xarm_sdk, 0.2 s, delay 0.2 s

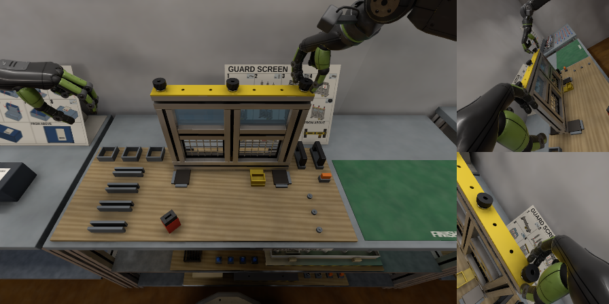R 567 -189 354, 0 -1 -100, 90 44 -1, 37, tips 15 21 124, 23 73 126, 6 73 125, -10 40 66, -21 40 59. L 465 322 342, 12 -32 -94, -32 88 -34, 43, tips 15 -18 125, 24 -76 125, 6 -75 125, -10 -41 66, -22 -39 60. Base. Head 0 49. Camera 101 1 627, 66 0 -75, 0 -100 0
right.set_servo_cartesian([566.6, -188.8, 354.5, -179.6, 0.3, 116.1])
right.set_gripper_position(331)
right.move_thumb(15.0, 20.6, 124.4)
right.move_index(23.5, 72.9, 125.8)
right.move_middle(6.1, 73.1, 125.5)
right.move_ring(-10.1, 40.0, 66.0)
right.move_little(-21.0, 39.5, 59.4)
left.set_servo_cartesian([465.0, 321.9, 342.0, -160.0, 0.3, -160.1])
left.set_gripper_position(380)
left.move_thumb(15.2, -17.7, 124.5)
left.move_index(23.5, -75.9, 125.2)
left.move_middle(5.9, -75.4, 124.8)
left.move_ring(-9.9, -40.6, 66.0)
left.move_little(-21.6, -39.0, 59.6)
base.move(0.0, 0.0, 0.0)
head.move(0.0, 48.7)

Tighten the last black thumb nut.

right.set_servo_cartesian([568.4, -190.4, 354.1, -179.7, 0.1, 161.1])
right.set_gripper_position(334)
right.move_thumb(14.6, 20.2, 124.4)
right.move_index(23.4, 72.8, 125.7)
right.move_middle(6.1, 73.0, 125.5)
right.move_ring(-10.2, 40.0, 65.9)
right.move_little(-20.7, 39.5, 59.6)
left.set_servo_cartesian([465.6, 321.6, 341.8, -160.0, 0.3, -160.0])
left.set_gripper_position(382)
left.move_thumb(15.3, -17.5, 124.8)
left.move_middle(5.9, -75.3, 124.8)
left.move_ring(-10.0, -40.8, 65.2)
left.move_little(-21.2, -39.4, 59.3)
base.move(0.2, 0.1, 0.0)
